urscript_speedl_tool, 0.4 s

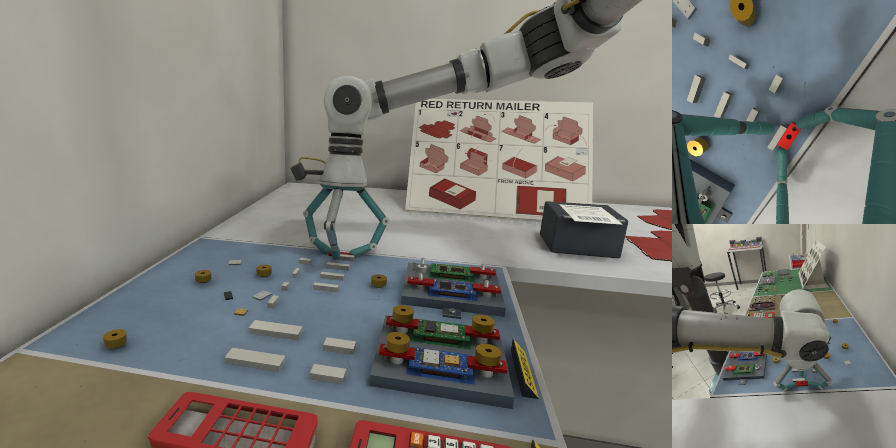R 8 316 744, -5 99 -14, 23 14 96, 36, tips 0 -20 164, 24 11 167, -24 11 167. Base. Camera 298, 0 30 95, 100 -2 0

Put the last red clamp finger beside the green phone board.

speedl(in_tool([0.000, -0.002, -0.019, 0.00, 0.00, 0.00]), a=5)
rq_move(225)
set_thumb([0.000, 0.000, 0.000])
set_index([0.000, 0.000, 0.000])
set_middle([0.000, 0.000, 0.000])
set_base([0.000, 0.000, 0.000])
